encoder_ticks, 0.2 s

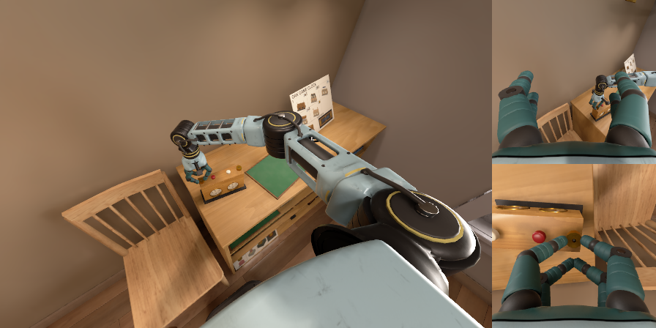R joints 81 19 -98 62 -93 77 139, 570 -109 129, 0 0 -100, 9 100 0, 16, tips 18 -16 130, 19 16 131, -19 5 126, -19 -5 126. L joints 24 55 21 141 -99 66 -75, 436 198 561, 79 -60 -14, -61 -79 -1, 112, tips 19 66 131, 19 -66 131, -19 -66 131, -19 66 131. Torso joints 777. Base. Head -33 48. Camera 120 -42 675, 55 -37 -75, -55 -83 0
2972,2260,938,2754,992,2921,3635,16,18,-16,130,19,16,131,-19,5,126,-19,-5,126,2325,2671,2286,3657,927,2799,1192,112,19,66,131,19,-66,131,-19,-66,131,-19,66,131,777,0,0,2048,1668,2599

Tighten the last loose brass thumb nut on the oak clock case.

2972,2268,940,2761,991,2923,3753,2,19,6,118,19,-18,109,-19,-15,113,-19,15,112,2325,2672,2285,3657,926,2799,1192,112,19,66,131,19,-66,131,-19,-66,131,-19,66,131,777,0,0,2048,1668,2599
